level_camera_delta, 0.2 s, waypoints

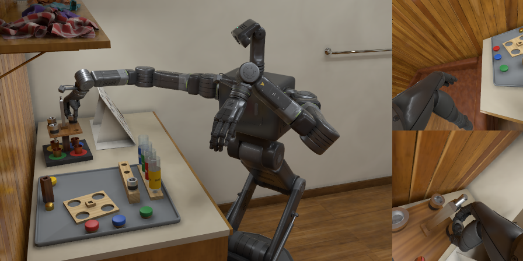R -566 678 1803, -1 100 -1, -74 0 67, 28, tips 15 23 124, 24 66 125, 7 68 125, -10 43 56, -22 42 51. L 95 530 1216, 0 100 0, 59 -1 81, 96, tips 15 12 123, 21 -106 124, 4 -106 125, -13 -107 122, -28 -104 102. Base. Camera 1665, 1 38 93, 100 -1 0

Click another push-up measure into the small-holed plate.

R501500500500500500486t501513497i499494498m499494498r500500500l500500500 L500500500500500500500 B500500500
